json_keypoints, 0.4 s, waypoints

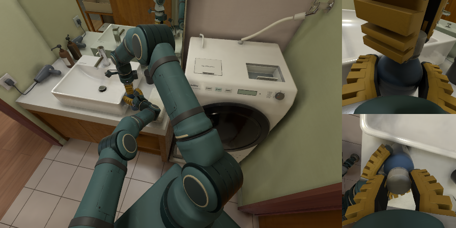R 655 -308 781, 0 0 -100, 85 -53 0, 31. L 660 -307 724, 99 0 -11, 0 -100 0, 57. Camera 62 -50 1403, 41 -40 -82, -69 -72 0
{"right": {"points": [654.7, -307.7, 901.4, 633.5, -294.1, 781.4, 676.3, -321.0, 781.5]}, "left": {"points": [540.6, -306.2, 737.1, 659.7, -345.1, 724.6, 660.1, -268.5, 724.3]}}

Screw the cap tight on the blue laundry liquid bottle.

{"right": {"points": [655.7, -307.1, 900.5, 637.9, -294.9, 780.6, 672.3, -319.0, 780.4]}, "left": {"points": [541.0, -306.8, 737.2, 660.4, -335.7, 724.8, 660.2, -277.2, 724.5]}}
